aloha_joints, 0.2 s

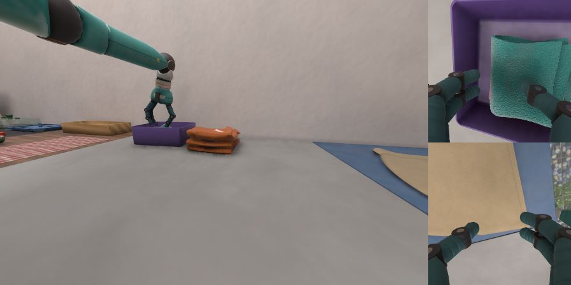R joints 112 88 -63 115 109 -99 -127, 446 -275 182, 0 1 -100, -100 -4 0, 53, tips 0 -36 145, 12 34 147, -12 34 146. L joints 106 82 -83 58 -94 85 -66, 585 583 82, 1 29 -96, 38 -89 -26, 51, tips 0 34 145, 12 -33 146, -12 -34 146. Torso joints 380. Base. Head 32 14. Camera 174 49 153, 83 51 -25, 52 -85 0
[1.849, 1.426, -1.456, 1.015, -1.633, 1.492, -1.158, 0.40, 0.000, 0.034, 0.145, 0.012, -0.033, 0.146, -0.012, -0.034, 0.146, 1.954, 1.541, -1.101, 2.000, 1.898, -1.727, -2.221, 0.42, 0.000, -0.036, 0.145, 0.012, 0.034, 0.147, -0.012, 0.034, 0.146, 0.380, 0.000, 0.000, 0.000, 0.551, 0.251]

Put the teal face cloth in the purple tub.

[1.875, 1.439, -1.446, 1.022, -1.638, 1.516, -1.162, 0.40, 0.000, 0.035, 0.145, 0.012, -0.034, 0.146, -0.012, -0.034, 0.146, 1.954, 1.542, -1.101, 2.000, 1.898, -1.727, -2.221, 0.42, 0.000, -0.036, 0.145, 0.012, 0.035, 0.147, -0.012, 0.035, 0.146, 0.380, 0.000, 0.000, 0.000, 0.550, 0.251]
